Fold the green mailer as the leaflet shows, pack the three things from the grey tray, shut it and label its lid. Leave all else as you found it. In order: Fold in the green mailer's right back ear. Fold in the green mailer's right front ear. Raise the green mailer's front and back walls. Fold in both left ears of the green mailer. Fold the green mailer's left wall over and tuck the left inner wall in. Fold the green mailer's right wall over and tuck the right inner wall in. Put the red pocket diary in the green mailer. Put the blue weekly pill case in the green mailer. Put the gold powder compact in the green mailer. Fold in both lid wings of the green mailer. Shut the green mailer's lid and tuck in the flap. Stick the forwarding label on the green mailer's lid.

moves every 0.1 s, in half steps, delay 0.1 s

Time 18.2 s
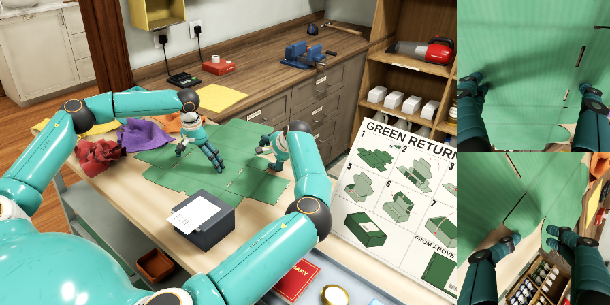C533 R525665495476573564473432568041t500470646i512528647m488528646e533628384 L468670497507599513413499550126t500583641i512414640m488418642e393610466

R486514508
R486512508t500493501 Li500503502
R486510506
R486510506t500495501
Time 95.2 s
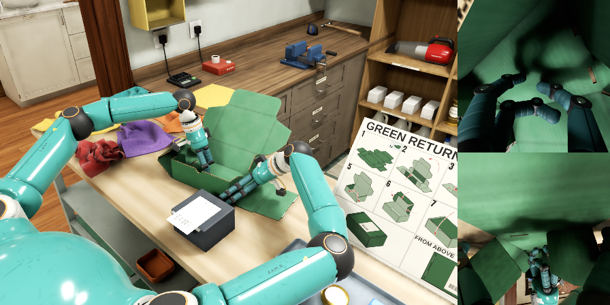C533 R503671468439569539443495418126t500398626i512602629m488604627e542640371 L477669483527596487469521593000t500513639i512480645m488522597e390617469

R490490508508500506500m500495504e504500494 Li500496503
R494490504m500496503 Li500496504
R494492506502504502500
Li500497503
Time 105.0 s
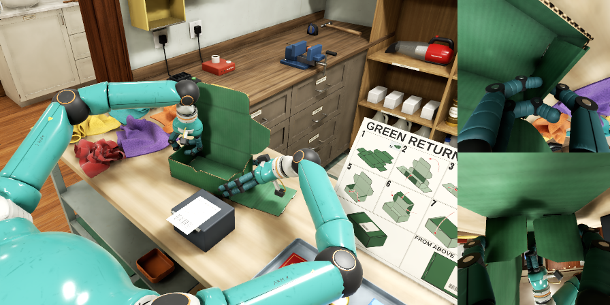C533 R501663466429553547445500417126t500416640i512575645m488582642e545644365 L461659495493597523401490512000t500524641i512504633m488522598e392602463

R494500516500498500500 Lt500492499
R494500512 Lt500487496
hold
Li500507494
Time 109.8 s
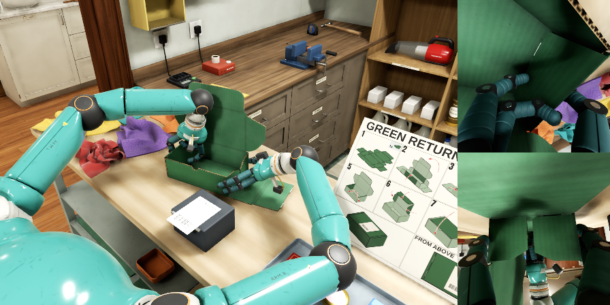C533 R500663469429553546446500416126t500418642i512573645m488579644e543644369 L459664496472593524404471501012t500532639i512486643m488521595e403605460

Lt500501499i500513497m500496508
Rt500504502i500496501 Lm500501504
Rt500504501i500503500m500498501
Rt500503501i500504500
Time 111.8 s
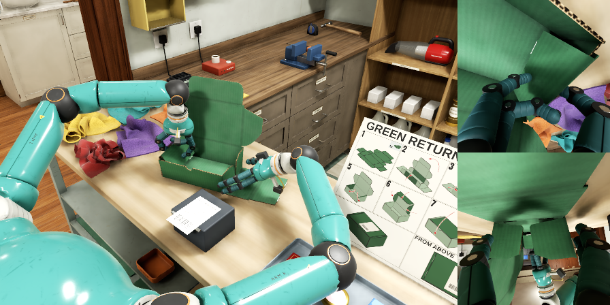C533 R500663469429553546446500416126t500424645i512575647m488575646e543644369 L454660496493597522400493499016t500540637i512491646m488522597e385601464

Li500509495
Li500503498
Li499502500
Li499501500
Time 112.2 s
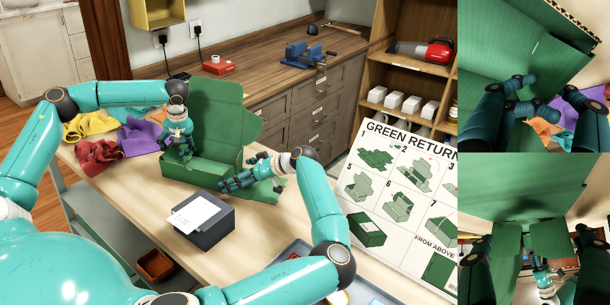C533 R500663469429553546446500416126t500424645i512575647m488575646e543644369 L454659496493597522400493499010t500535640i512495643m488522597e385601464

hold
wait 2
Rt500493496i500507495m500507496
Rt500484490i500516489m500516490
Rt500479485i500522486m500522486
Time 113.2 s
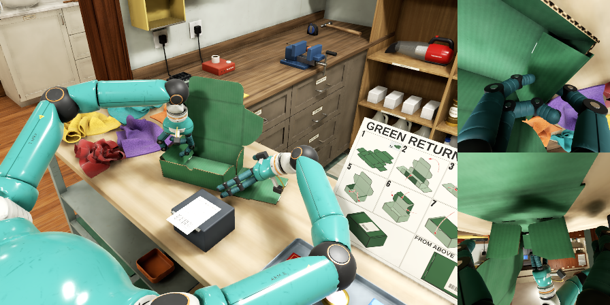C533 R500663469429553546446500416126t500402630i512597633m488597632e543644369 L454659496493597522400493499010t500534640i512494643m488522597e385601464

R502502508500494500500
R502502512500492500500
R502504514500490500500
R504504514500490500500
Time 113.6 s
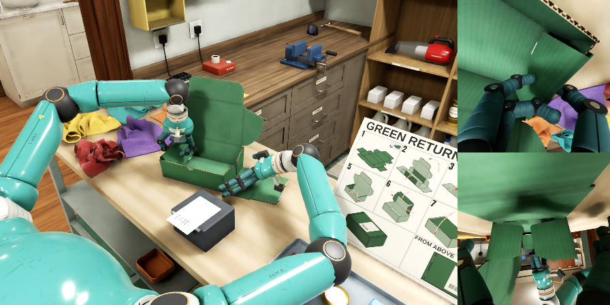C533 R500664471427553543450500414126t500402629i512597632m488598632e541644371 L454659496493597522400493499009t500534640i512494643m488522597e385601464

R504504514500490500500
R504504514500490500500
R502504514500490500500
R492504516500492500500
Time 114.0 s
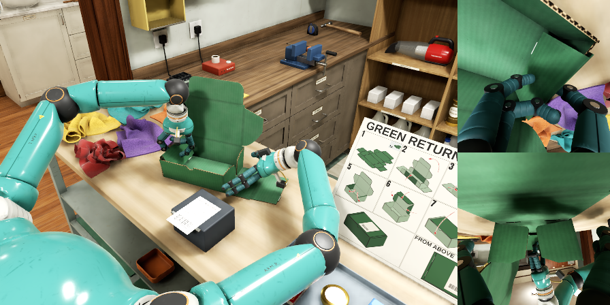C533 R501665473423553537457500410126t500402629i512597632m488598632e538645378 L454659496493597522400493498009t500534640i512494643m488522597e385601464

R478504516
R468504516e492494512
R466502516 Le500498498
R474500514
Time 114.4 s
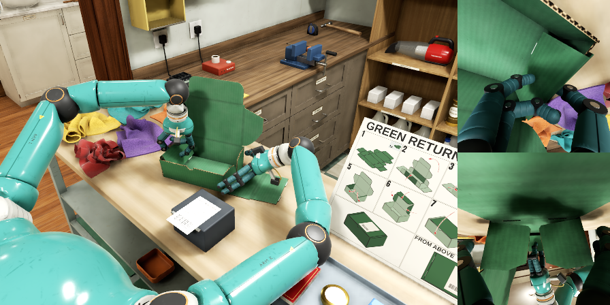C533 R496665477422553535459500409126t500402629i512597632m488598632e534644382 L454659496493597522400493498009t500534640i512494643m488522597e385601464

R488500506
Rm500498501
hold
hold
Rt500508507i500492505m500501500
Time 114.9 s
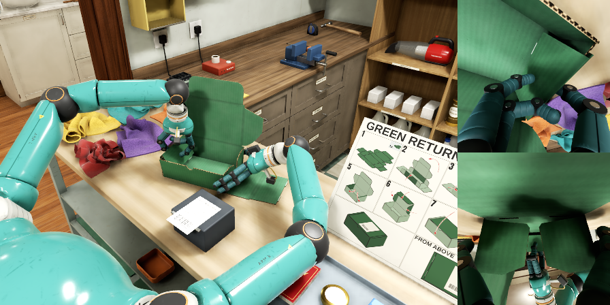C533 R494665477422553534460500408126t500402629i512597632m488598632e533644384 L454659496493597522400493498009t500534640i512494644m488522597e385600464

R500496504t500512509i500488507
R500494502t500512510i500489507
R500492500t500509506i500490506m500499500
R500494500t500501500i500499500m500499500
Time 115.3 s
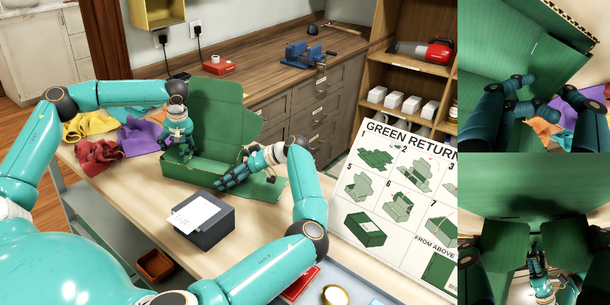C533 R494665478422553535459500409126t500410637i512588638m488601630e533643384 L454659496493597522400493498009t500534640i512494644m488522597e385600464

R500492500t500504502i500497502m500497503
R500492500t500504502i500497502m500499501
R502492500t500505503i500496502m500498502
Rm500497502
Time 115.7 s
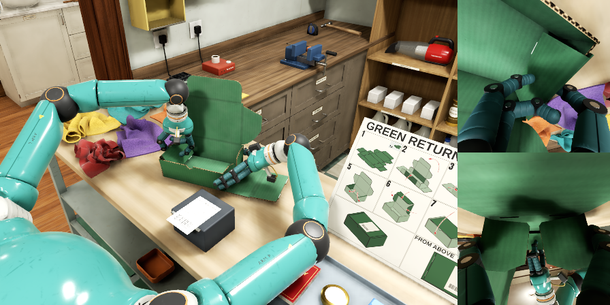C533 R494663477422553535459500409126t500412637i512587639m488599631e533643384 L454659496493597522400493498009t500534640i512494643m488522597e385600464

hold
R500502500
R500506500
hold
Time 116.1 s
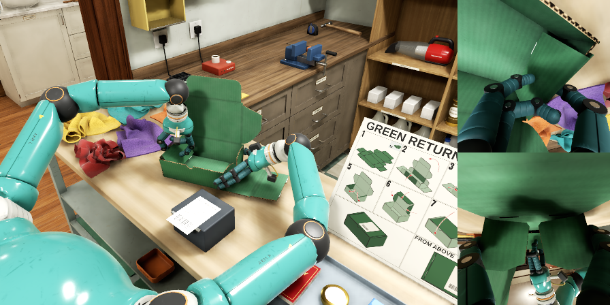C533 R494663477422553535459500409126t500413638i512585639m488598632e534643383 L454659496493597522400493498009t500534640i512494644m488522597e385600464

hold
hold
Lt500501500i500489500
Lt500501500i500491499
Ri500497502m500500501 L502504498t500499500i500492498
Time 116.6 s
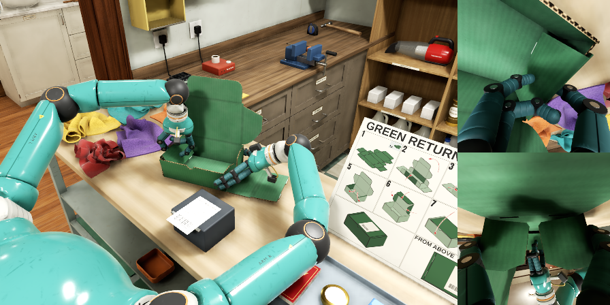C533 R495664477422553535459500409126t500413638i512585639m488598632e534643383 L454659496493597522400493498010t500534640i512493643m488522597e385600464

Lt500499500i500491498
Li500489500
Li500485502
Li500481504
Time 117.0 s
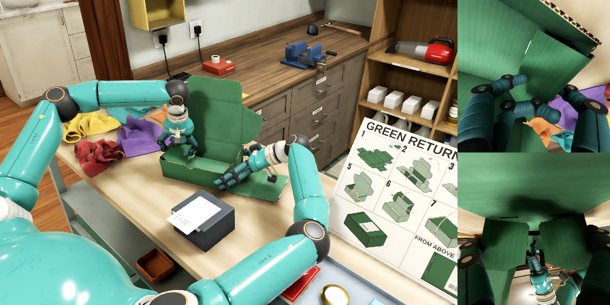C533 R495664477422553535459500409126t500413638i512586639m488600631e534643383 L454659496493597522400493499018t500536641i512480641m488522597e385600464

Li500481503
Li500484502
Li500499501
Li500509500
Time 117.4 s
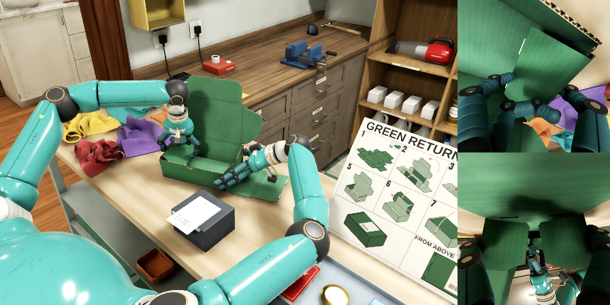C533 R495664477422553535459500409126t500413638i512585640m488600631e534643383 L454659496493597522400493499029t500536641i512459645m488522597e385600464

Li500515499
Li500519497
Li500519496
Rt500502501m500497501 Li500519496
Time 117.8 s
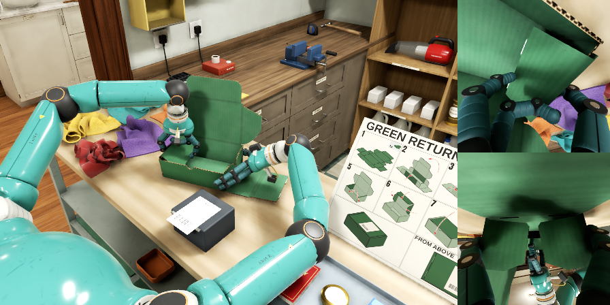C533 R494664477422553535459500409126t500414638i512585640m488599631e534643383 L454660496493597522400493499028t500538641i512465646m488522597e385600464

Rt500502501m500496502 Li500519495
Rt500503502i500496502 Li500518495
Rt500504503i500495503m500497502 Li500513495
Rt500505503i500494503m500497502
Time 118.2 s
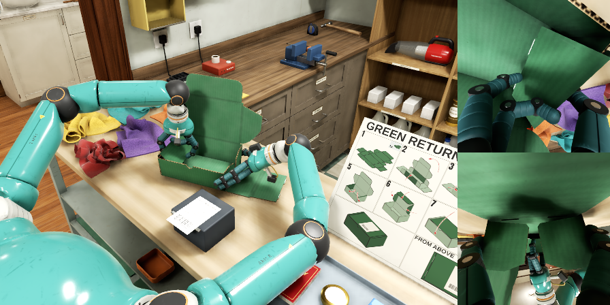C533 R494664477422553535459500409126t500415639i512585640m488597632e533643384 L454660496493597522400493499024t500539641i512475645m488522597e386601464

Rt500507503i500493503m500496503
R498502502500500498500t500508504i500491504m500494504 L498500500500498500500
R498504502498498496500t500508504i500491504 L494500502500496500500
R496504504498498496500t500507503i500491504m500494503 L490500504500496502500
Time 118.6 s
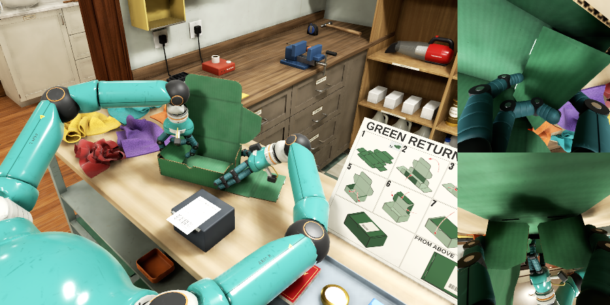C533 R494664477422553534459500409126t500417640i512583641m488595633e533643384 L454660496492597522400493498024t500540641i512476644m488522597e386601464

R496506504498498496500t500508503i500491504m500495503 L488500504500496502500
R500504504t500509504i500490505m500495503 L488500504500494502500
R504500502t500509504i500488505m500495503 L486498504500494502500i500493501
R504496498500502502500t500510505i500488505m500494503 L490498504500496502500i500489501m500500501
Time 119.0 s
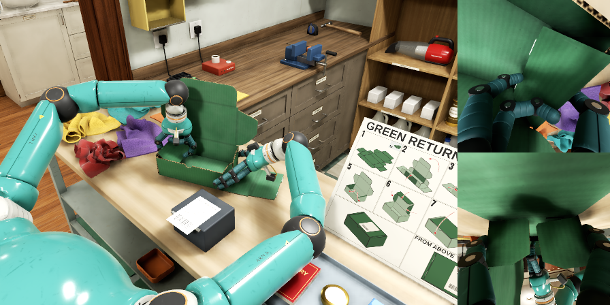C533 R494665478423555532461500408126t500421642i512580643m488591636e532642386 L452660496490597522401491495024t500539641i512476644m488522597e385601464

R502494498t500511505i500487505m500491504 Li500486501m500500502
R502492498502500502500t500513505i500485506m500491504 L498500500i500489500
R500492500502500504500t500513505i500484506m500492504 Li500496500m500500501
R500494500t500514505i500483506m500494503 Li500506499m500500499
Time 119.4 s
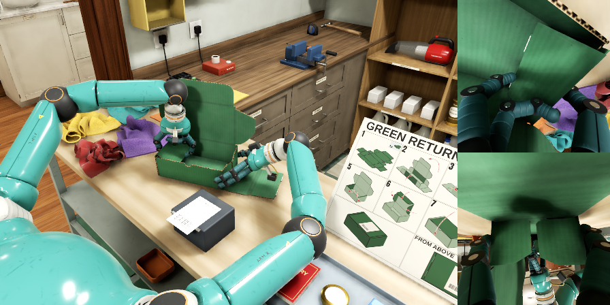C533 R494664478423554533460500408126t500424644i512578644m488582640e532642385 L451660497489597522401490493027t500536641i512463645m488522598e384600464

Rt500515505i500483506m500494503 Li500515499
Rt500521506i500476507m500487506 Li500517498
Rt500523506i500474507m500485506 Li500516498
Rt500520505i500478506m500486506 Li500517497
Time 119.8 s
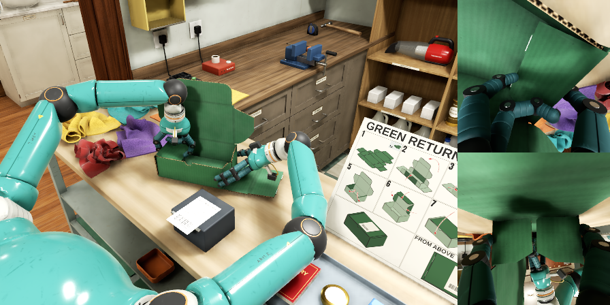C533 R494663478422553533460500408126t500425645i512577645m488578642e532642385 L450660497489597522401490493024t500537641i512469645m488522598e384600464

Rt500515504i500482505m500490504
R502500500500500500500t500511504i500485505m500492504 Li500512497
R500500498t500509503i500488504m500494503 Li500507496
R500500498t500507502i500490503m500497501
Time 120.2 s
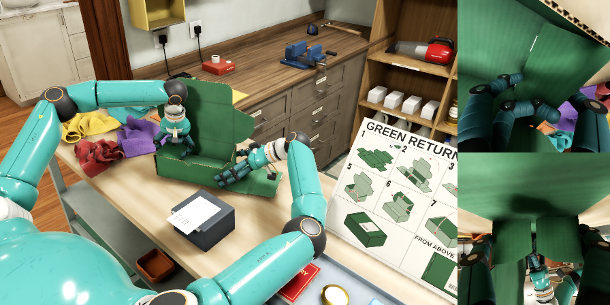C533 R494663478422553533461500408126t500425645i512576645m488578643e532642385 L451660497489597522401490493022t500537641i512475645m488522597e384601464

Rt500512503i500486504m500493503
Rt500519505i500481505m500487505 Li500494501
Rt500516505i500484505m500489505 Li500491502m500500501
Rt500511504i500489504m500493503 Li500488502
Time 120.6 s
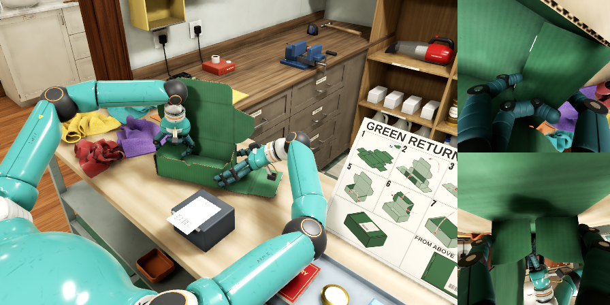C533 R494663478422553533461500408126t500424644i512576645m488577644e532642385 L451660497489597522401490493023t500537641i512474644m488522597e384601464

R500500500500500496500t500509503i500491503m500497501 Li500490501
R498502500498500492500t500507503i500492503m500499501 Li500499500
R498504500498500492500i500493502m500500501 Li500505499
R498504500498500494500m500499501 Li500507499m500500499
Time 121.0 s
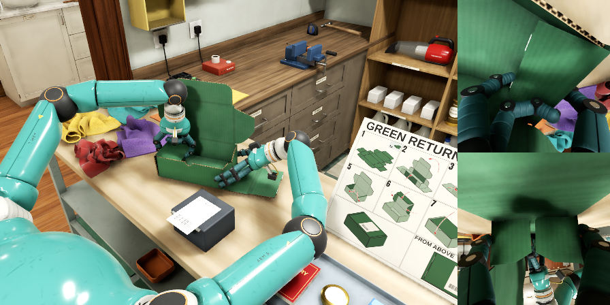C533 R494663478423555533461500408126t500423644i512576645m488578644e532642385 L450660497489597522401490493027t500536641i512463646m488522598e384600464

R500500500498500496500t500507503 Li500511498
Ri500494502m500498500 Li500514497
R498500500500500498500t500506503m500499500 Li500514497
Rt500509503i500492503m500496501 Li500513497
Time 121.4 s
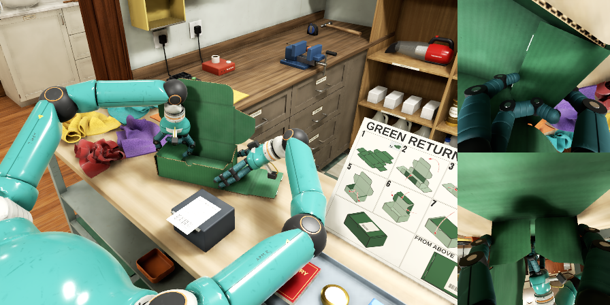C533 R494663478425558532461500408126t500423644i512576645m488579643e532641385 L451660497489597522401490493023t500536641i512471645m488521597e384600464

Rt500512504i500490504m500493503
Rt500514504i500488504m500491504
Rt500515504i500487504m500490504
Ri500486504m500489504 Lt500493499i500503503m500500501
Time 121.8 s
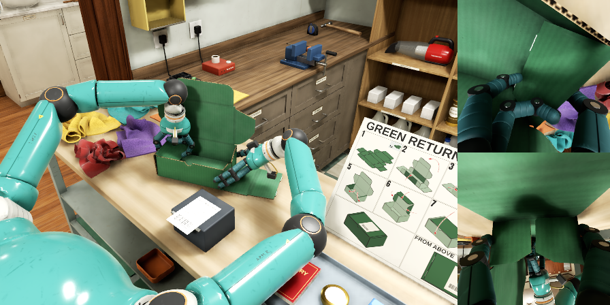C533 R494663478425558532461500408126t500424645i512576645m488578643e532641385 L451660497489597522401490493023t500537641i512474644m488522597e384600464

Rt500513504i500488504m500490504 Lt500487498i500508502m500500502
Rt500511504i500491503m500493503 Li500508502m500500503
Rt500509504i500493503m500497502 Li500509502m500501503
Rt500508503i500494502m500500501 Li500509500
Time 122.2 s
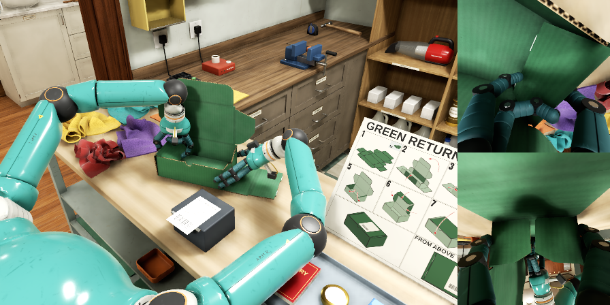C533 R494664478425558532461500408126t500423644i512575645m488577644e532641385 L450660497489597522401490493020t500534642i512475648m488521598e384601464

Rt500507503m500501500 Li500508497m500502501
Rm500499500 Li500501497m500503500
Ri500494502
hold
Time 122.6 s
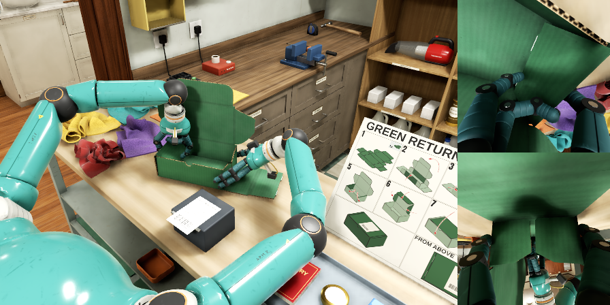C533 R494663478425558532461500408126t500423644i512576645m488580643e532641385 L450660497488597522401490493019t500535642i512476649m488522598e384600464

Rt500509503i500492503m500496502
Rt500513504i500489504m500492503
Rt500515505i500487504m500489504
Rt500515505m500489504
Rt500514505i500488504m500491504 L498500500498498500500
Rt500510503i500492503m500496502 L490500498498494498500i500502499m500498500
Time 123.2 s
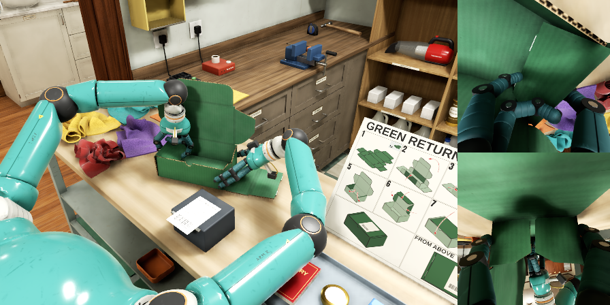C533 R494663478425558532461500408126t500423644i512575645m488577644e532641385 L450660497488597522401490493019t500534642i512474648m488523597e384600464

Rt500508503i500494503m500499501 L482500494500492496500i500503498m500497500
Rt500507502i500494502m500501500 L478498494500492496500i500504497m500497501
R502500500 L482498496500494498500i500506496
Rt500497499i500502500m500497502 L492500498i500509496m500501503
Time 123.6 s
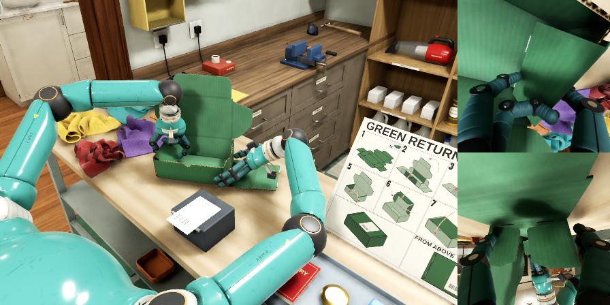C533 R494663478425558532461500408126t500429646i512570647m488577644e532641385 L447660496489597521401491488019t500532641i512472647m488520597e381600465

Rt500495499i500504499 Li500514496m500503503
Ri500504500m500497502
hold
Lt500498500i500501503m500500498
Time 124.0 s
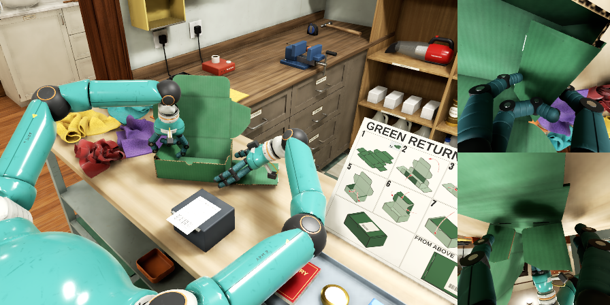C533 R494664478425558532461500408126t500425645i512574646m488574646e532641385 L446660496489597521401492488016t500531641i512475645m488522599e380600465

Lt500493499i500503503m500500497
Li500505503
Lt500495499m500500499
Li500509499m500500501
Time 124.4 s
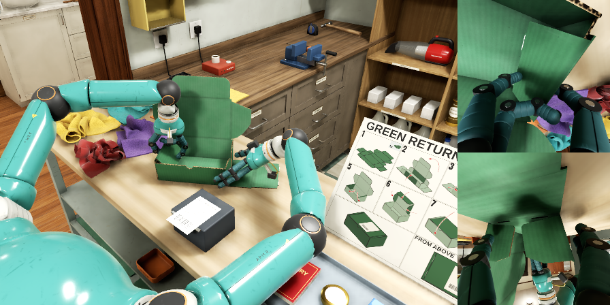C533 R494664478425558532461500408126t500425645i512574647m488574646e532641385 L446660496489597521401492488014t500529642i512474649m488522596e379600465

Li500508496
Li500504497
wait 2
Li500502499
Li500504498
Li500505497
Li500507497
Lt500501499i500512500
Lt500495498i500510501
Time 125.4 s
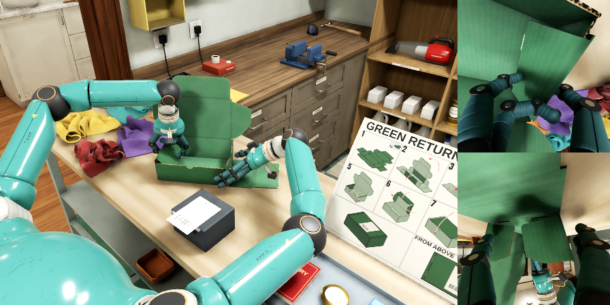C533 R494664478425558532461500408126t500425645i512574647m488574646e532641385 L446660496489597521401491488014t500529641i512474646m488522597e380600465

Li500508501
Lt500492498i500505500
hold
Li500506499
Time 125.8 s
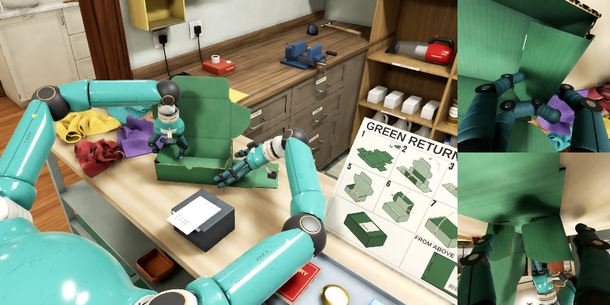C533 R494664478425558532461500408126t500425645i512574647m488574646e532641385 L446660496489597521401492488013t500530641i512477648m488522597e379600465

hold
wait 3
R528494498t500494496i500506496m500506496
R554490500t500485491i500514491m500515491 L502500500
R552500516500496500500t500478484i500523485m500523486 L512500500500508502500
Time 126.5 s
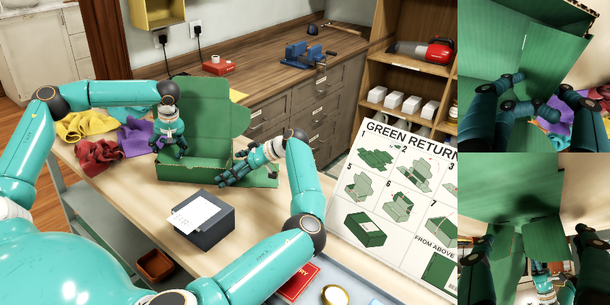C533 R496663477425558532461500408126t500424645i512575646m488575646e532640386 L446660496490597521401492488013t500529641i512477648m488522597e379600465

R532512526498494498500t500481486i500520487m500520487 L522500502500518502500
R518512508498502498500i500513491 L526502502500524500500e518496496
R514504482500512500500 L526502500500524500500e518496496
R518500466500518500500e564508426 L528500498500524502500
